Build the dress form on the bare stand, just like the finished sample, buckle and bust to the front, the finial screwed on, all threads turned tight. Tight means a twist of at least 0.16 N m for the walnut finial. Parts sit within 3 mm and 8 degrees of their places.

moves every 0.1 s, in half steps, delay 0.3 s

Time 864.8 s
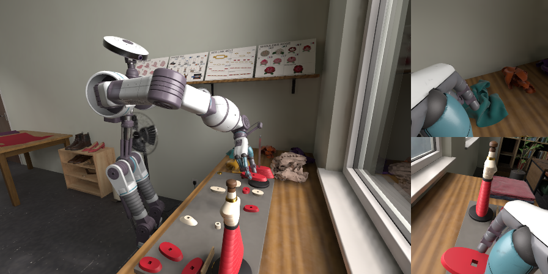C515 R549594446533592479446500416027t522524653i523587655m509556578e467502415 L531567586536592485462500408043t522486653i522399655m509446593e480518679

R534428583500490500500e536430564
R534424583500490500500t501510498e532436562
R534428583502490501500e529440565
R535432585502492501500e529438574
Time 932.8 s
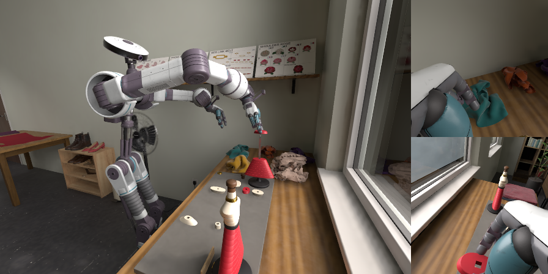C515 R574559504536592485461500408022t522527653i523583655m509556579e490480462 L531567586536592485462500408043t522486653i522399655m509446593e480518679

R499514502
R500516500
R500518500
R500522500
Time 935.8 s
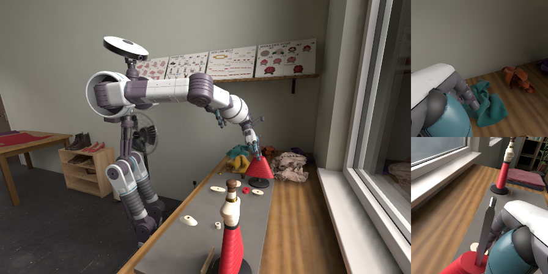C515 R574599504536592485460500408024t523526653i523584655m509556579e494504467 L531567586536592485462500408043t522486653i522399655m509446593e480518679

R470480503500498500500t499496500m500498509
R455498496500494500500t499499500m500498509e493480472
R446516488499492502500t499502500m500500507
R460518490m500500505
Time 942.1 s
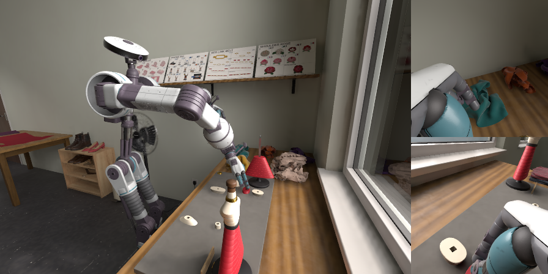C515 R552632481538592491486496401000t521548653i525564655m509554587e484516441 L531567586536592485462500408043t522486653i522399655m509446593e480518679

R499512502
R499510502t500503499m500500499
R500508500m500500499
Rt501508497i502493497
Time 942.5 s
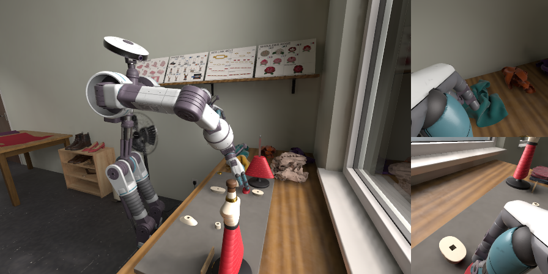C515 R551634481538592491486496401000t521547653i525564655m509554587e484517441 L531567586536592485462500408043t522486653i522399655m509446593e480518679

Rt501515494i503486494m500500498
Rt501515495m500500496
Rt501517494i502486494
Rt501518494i501486494m500500496
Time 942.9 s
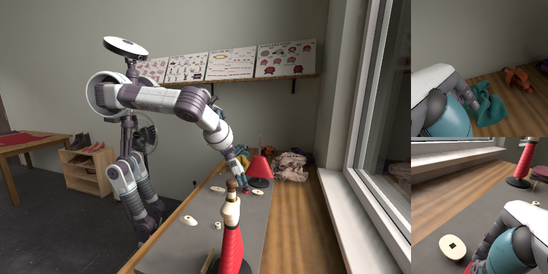C515 R551635481539592491486496401000t522548653i525564655m509554586e484518442 L531567586536592485462500408043t522486653i522399655m509446593e480518679

R497506496499506502500i500487494m500501497
R494506495499512502500t501517495
R491506491499518502500t502517494i502484493m500501499
R487506490499522502500i503484494
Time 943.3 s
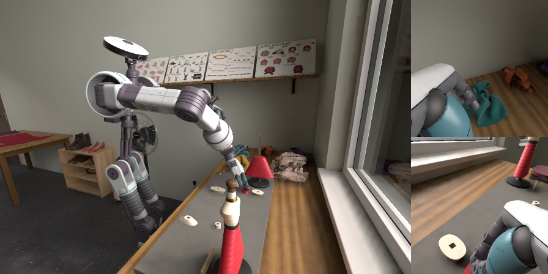C515 R551635481539592491486497401000t522548653i528561654m509555581e484518441 L531567586536592485462500408043t522486653i522399655m509446593e480518679

R483506485500528500500t502518494m500500499
R482504482500532500500i501480492
R480504482499536502500
R481506484499536502500
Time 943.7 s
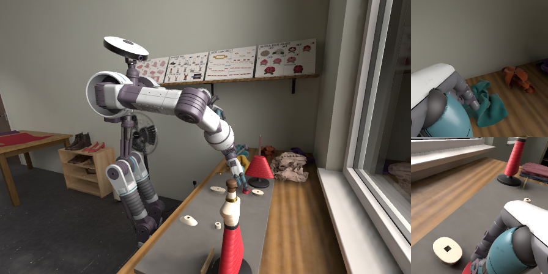C515 R550635480537592487475497403000t522550653i528563655m509556579e484520442 L531567586536592485462500408043t522486653i522399655m509446593e480518679

R481506484499536502500
R480506482499536502500
R480506482499536502500
R482506482498536504500
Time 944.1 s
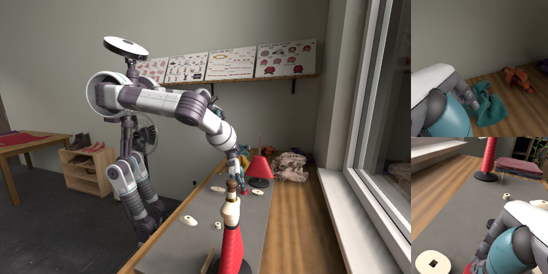C515 R546635477534592479453497412000t521548653i525561654m509556579e484523443 L531567586536592485462500408043t522486653i522399655m509446593e480518679

R482506482498536504500
R484506483499534502500t502516494i503486494m500501499
R484506483499530502500t501508497i502493497m500501497
R487506485499526502500t500503498i501499499m500500499
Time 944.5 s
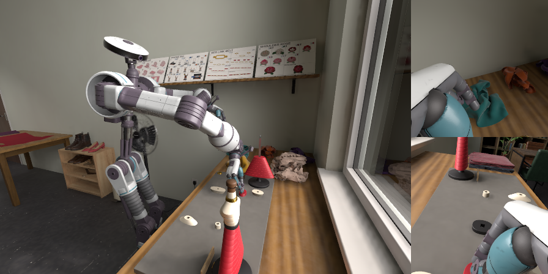C515 R542635474528592472433497426000t521548653i526561654m509556579e484527443 L531567586536592485462500408043t522486653i522399655m509446593e480518679

R490506489499520502500m500499503
R493506492499514502500t500503499i500498499m500499506
R495504496501508503500t500506498i500495498m500499506
R497504496m500499505
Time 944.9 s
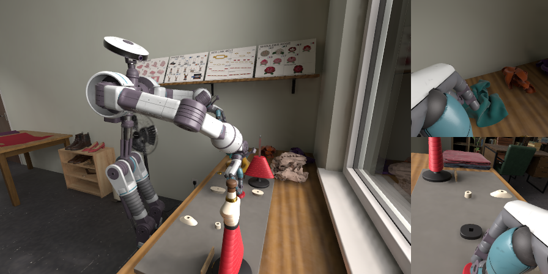C515 R539635471521592466419497441000t521547653i527562654m509556577e483529442 L531567586536592485462500408043t522486653i522399655m509446593e480518679

Ri500494498m500499504
Rt501507499
Rt501506499
R498494499t501499500i500503501m500500502
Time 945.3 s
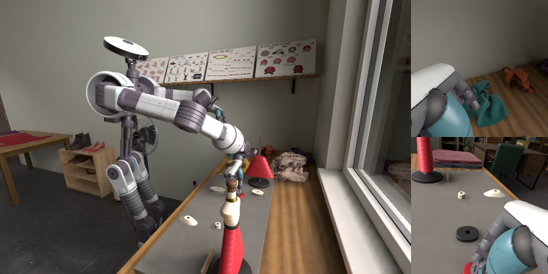C515 R538635470518592465415497447000t521547652i526563654m509555583e482530442 L531567586536592485462500408043t522486653i522399655m509446593e480518679

R497484496500500500500t500484501i497520502m500500505
R492474489t500474501i496530501m500500506
R485472484500502500500t500478500i496526499
R484476483500506500500
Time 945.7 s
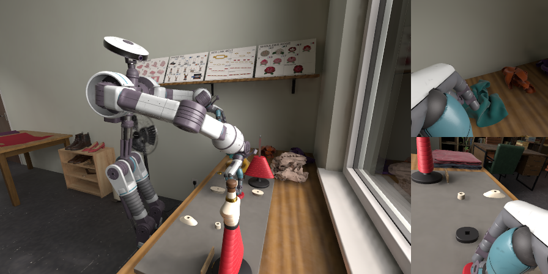C515 R538634470518592465415496447000t521546653i525565655m509554587e482530442 L531567586536592485462500408043t522486653i522399655m509446593e480518679

R486482487500510500500e495484487
R488484488500518500500e501476494
R487484485500526500500e502472496
R484482483500534500500e498482490
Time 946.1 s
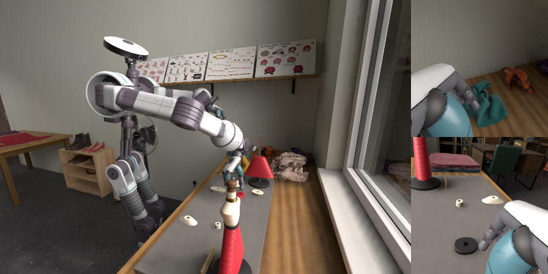C515 R535628468518592465414497449031t521522653i521594655m509554592e481527437 L531567586536592485462500408043t522486653i522399655m509446593e480518679

R483482481500540500500e493494483
R483484481502540501500
R484484483502540501500
R486488487500534500500
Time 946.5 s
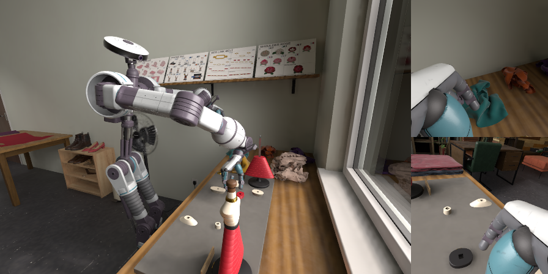C515 R532625465513592462407498463032t521522653i521594654m509554592e480522435 L532567586536592485462500408043t522486653i522399655m509446593e480518679

R487496490500530500500
R493504497500524500500
R502510501500524500500
R509516509500528500500
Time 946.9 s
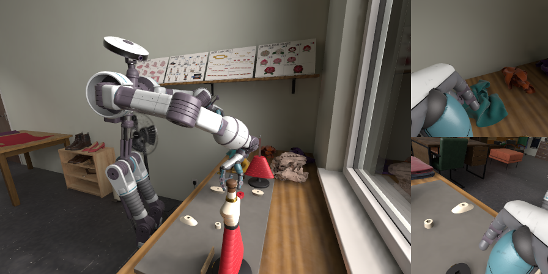C515 R528622461502592461400498492032t521522653i521594654m509554592e478522431 L531567586536592485462500408043t522486653i522399655m509446593e481518679

R515518511500534500500
R518520513500538500500
R520522514500540500500
R522520515499540497500
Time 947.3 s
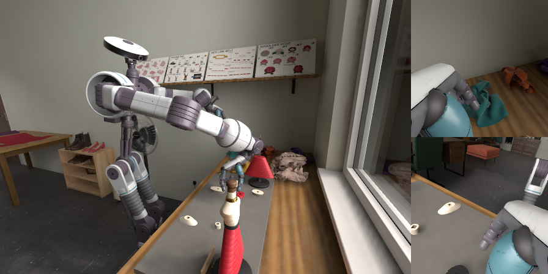C515 R528624462494592461401498512032t521522653i521594654m509554592e478525431 L531567586536592485462500408043t522486653i522399655m509446593e481518679

R522520515499540497500
R523518517501538498500
R523518517501536498500
R522516515501530498500
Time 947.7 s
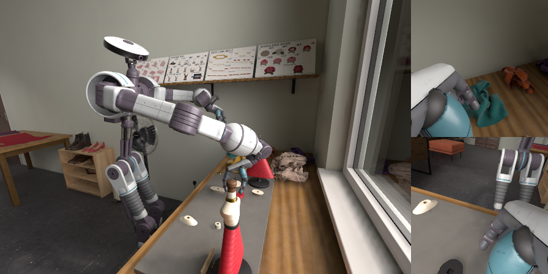C515 R532628465483592464408499539032t521522653i521594654m509554592e479531436 L531567586536592485462500408043t522486653i522399655m509446593e481518679

R520514514499522497500
R522514515499512497500
R526510519501506498500
R527508522500502500500
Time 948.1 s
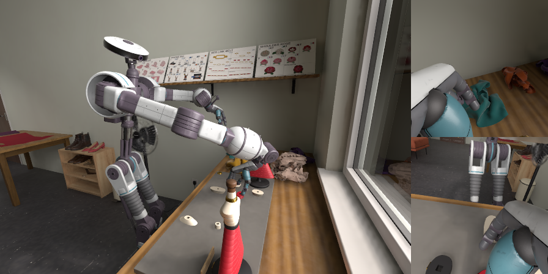C515 R536631468476592469420499560032t521522653i521594654m509554592e480536440 L531567586536592485462500408043t522486653i522399655m509446593e481518679

R524508520
R515504514
hold
hold
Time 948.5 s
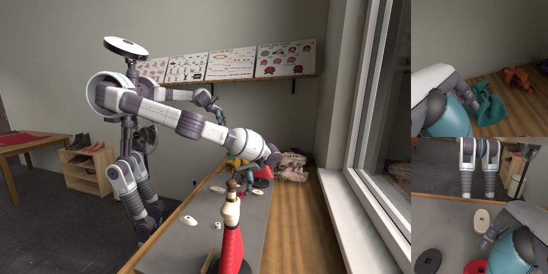C515 R541633472474592470423499563032t521522653i521594654m509554592e483539448 L531567586536592485462500408043t522486653i522399655m509446593e481518679

hold
hold
hold
R500514500t500505500i500497500
